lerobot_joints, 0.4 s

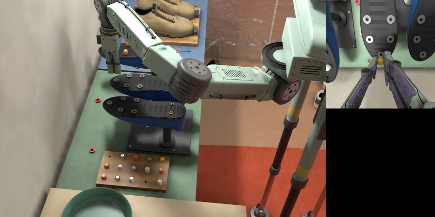R joints -42 112 81 85 -112 -100 -48, 759 -43 992, 0 0 -100, -1 100 0, 14. Torso joints 600. Base. Camera 467 1027 1869, 9 -71 -70, -99 -12 0
{"j1.pos": -41.6, "j2.pos": 112.2, "j3.pos": 80.7, "j4.pos": 85.1, "j5.pos": -111.7, "j6.pos": -100.4, "j7.pos": -47.9, "grip.pos": 12, "t1.pos": 600.1, "forward.pos": 0.0, "left.pos": 0.0, "turn_left.pos": 0.0}

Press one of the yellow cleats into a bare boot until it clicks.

{"j1.pos": -42.3, "j2.pos": 111.1, "j3.pos": 82.8, "j4.pos": 87.6, "j5.pos": -111.0, "j6.pos": -97.6, "j7.pos": -48.5, "grip.pos": 0, "t1.pos": 599.4, "forward.pos": -0.1, "left.pos": 0.1, "turn_left.pos": 0.0}
